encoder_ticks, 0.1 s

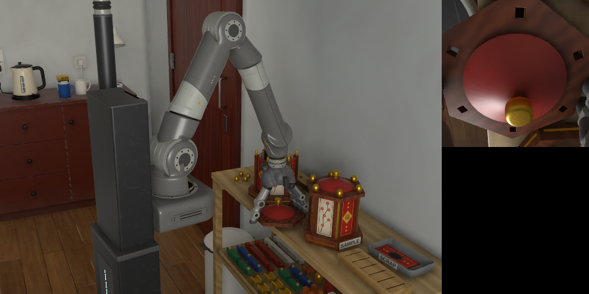R joints -9 24 -9 134 4 23 -7, 456 1 26, 5 -1 -100, 99 -13 6, 152, tips 0 -94 175, 30 92 177, 0 92 177, -30 92 177. Torso joints 746. Base. Camera -559 -1283 826, 49 81 -33, 85 -52 0
1946,2322,1943,3567,2097,2309,1967,152,0,-94,175,30,92,177,0,92,177,-30,92,177,746,0,0,2048

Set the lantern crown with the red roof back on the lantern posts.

1932,2291,1928,3566,2073,2348,1969,148,0,-65,184,30,79,181,0,73,182,-30,79,181,746,0,0,2048
